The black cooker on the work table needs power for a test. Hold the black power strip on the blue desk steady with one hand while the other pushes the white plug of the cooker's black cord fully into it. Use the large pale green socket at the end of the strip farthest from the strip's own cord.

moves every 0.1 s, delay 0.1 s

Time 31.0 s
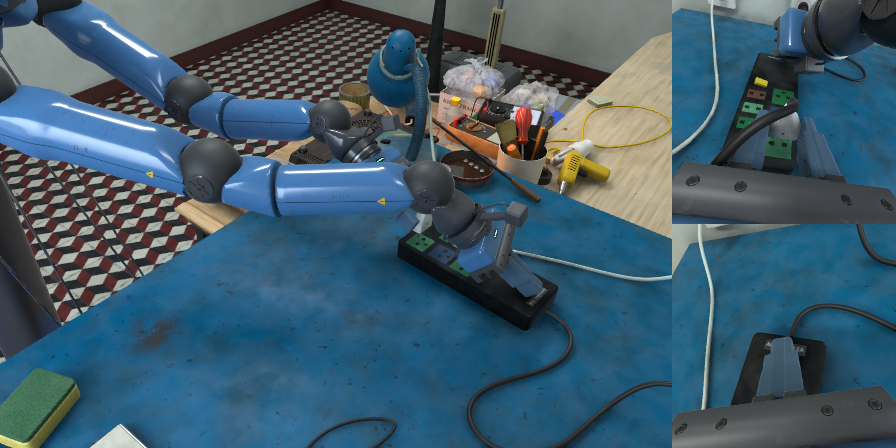C539 R574656412573565480463513408000e454621438 L535649444565542437431499428034e429634520

L502507499
hold
L502503499
hold
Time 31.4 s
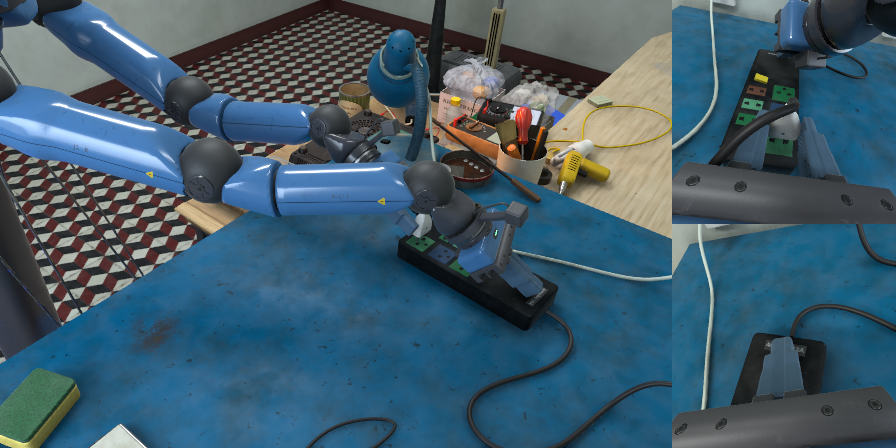C539 R574656412573565480463513408000e454621438 L535650444565542437431499428034e428634520

hold
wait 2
L503502499
L504503498
hold
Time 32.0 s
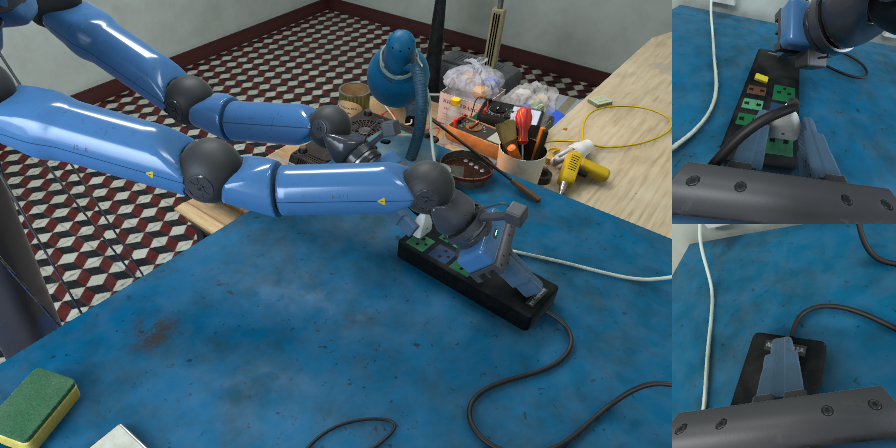C539 R574656412573565480463513408000e454621438 L536651443565542437431499428034e429633520

hold
hold
L501502500
L501502501
